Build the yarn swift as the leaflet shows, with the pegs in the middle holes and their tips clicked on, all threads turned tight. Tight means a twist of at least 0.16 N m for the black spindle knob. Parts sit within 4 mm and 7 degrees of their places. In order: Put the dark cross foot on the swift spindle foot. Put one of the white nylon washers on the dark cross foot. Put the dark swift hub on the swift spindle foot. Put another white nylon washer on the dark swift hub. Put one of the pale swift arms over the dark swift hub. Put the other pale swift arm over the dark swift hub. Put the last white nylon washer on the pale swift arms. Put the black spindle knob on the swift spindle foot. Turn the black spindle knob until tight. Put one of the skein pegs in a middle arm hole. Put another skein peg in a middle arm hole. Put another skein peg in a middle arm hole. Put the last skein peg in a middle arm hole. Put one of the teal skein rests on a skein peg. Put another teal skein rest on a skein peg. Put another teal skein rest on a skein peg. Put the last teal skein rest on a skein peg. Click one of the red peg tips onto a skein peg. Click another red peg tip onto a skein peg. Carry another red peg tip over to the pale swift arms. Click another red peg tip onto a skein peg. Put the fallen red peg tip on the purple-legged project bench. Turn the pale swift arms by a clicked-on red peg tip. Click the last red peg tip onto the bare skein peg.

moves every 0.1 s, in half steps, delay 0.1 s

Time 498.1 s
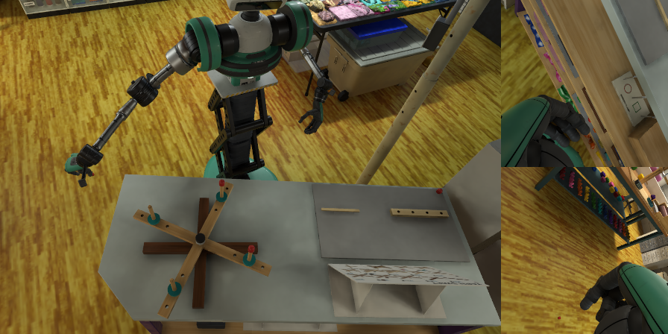C554 R356792441501596527400500504022t515522625i515572626m506544574r490540566l479539559e415734505 L594788520424541450439430536052t515487624i521420625m504419625r488420621l473417610e580735630

R500500500
hold
B499499502
B496496508
B491491516
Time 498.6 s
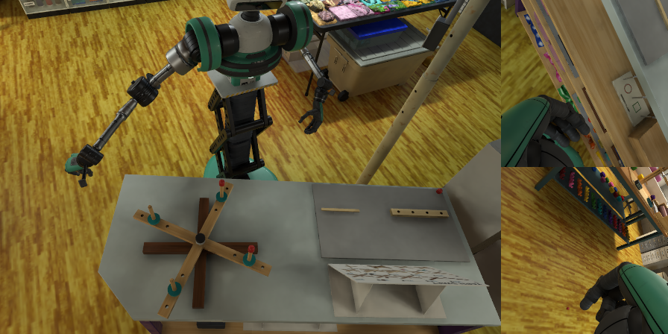C554 R356792441501596527400500503022t515521625i515572626m506544574r490540566l479539559e415734505 L594788521424541450439430536052t515487624i521420625m504419625r488420621l473417610e580735630

B487486523
B483482530
B480479537
B477475543
B474472548
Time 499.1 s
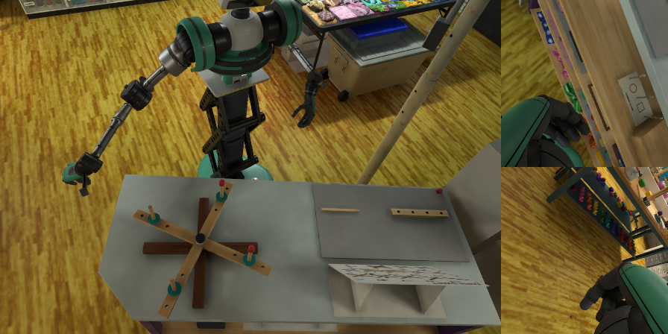C554 R357792428498596527400500493022t515521625i515572626m506544574r490540566l479539559e410734499 L586788532429541442435430529052t515487624i521420625m504419625r488420621l473417610e563735638

B472469552
B470468556
B469466558
B468465560
B467464561
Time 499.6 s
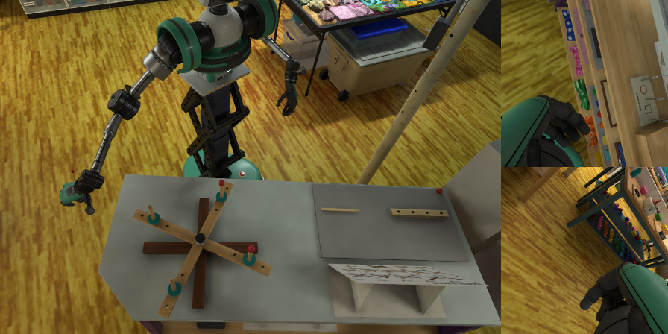C554 R363792402493596526404500472022t515521625i515572626m506544574r490540566l479539559e399734481 L565788552443541429431430515052t515487624i521420625m504419625r488420621l473417610e517735651

B468464561
B468465560
B470466557
B471468554
B474471550
